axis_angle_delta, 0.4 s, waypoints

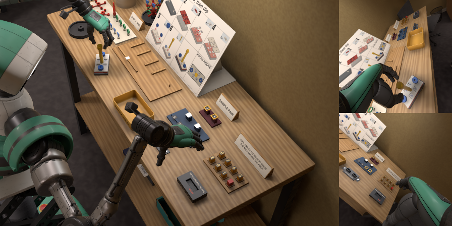R 365 -472 262, 0 0 -100, 100 0 0, 96, tips 15 -12 123, 21 106 124, 4 106 125, -13 107 122, -28 104 102. L 523 223 118, -1 1 -100, -50 87 1, 38, tips 16 -20 124, 24 -73 126, 6 -73 125, -10 -40 64, -22 -39 57. Base. Camera -129 -1064 1292, 41 52 -75, 79 -61 1

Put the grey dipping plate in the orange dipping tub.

right position: 0.0 0.0 0.0
left position: -0.2 -0.3 -1.0; gripper: 2.6; thumb: -0.1 -0.6 0.0; index: 0.0 0.7 -0.1; middle: 0.0 0.6 0.0; ring: 0.0 -0.1 0.1; little: 0.0 0.0 0.3
base: 0.0 0.0 0.0
